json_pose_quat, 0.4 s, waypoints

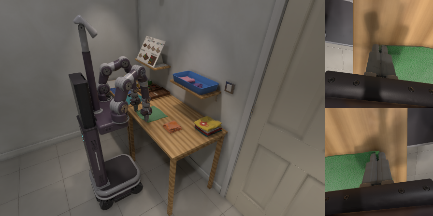R 338 -70 25, 1 4 -100, -100 0 -1, 4. L 333 141 26, 0 -4 -100, 100 1 0, 4. Base. Camera -291 -1288 951, 47 72 -50, 84 -54 2
{"right": {"position": [0.338, -0.070, 0.025], "rotation": [0.019, -0.708, 0.706, 0.010], "gripper": 0.004}, "left": {"position": [0.333, 0.141, 0.026], "rotation": [0.014, 0.704, 0.710, -0.011], "gripper": 0.004}, "base": [0.000, 0.000, 0.000]}

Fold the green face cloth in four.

{"right": {"position": [0.346, -0.069, 0.050], "rotation": [0.014, -0.711, 0.703, 0.009], "gripper": 0.000}, "left": {"position": [0.340, 0.141, 0.050], "rotation": [0.009, 0.704, 0.710, -0.017], "gripper": 0.000}}
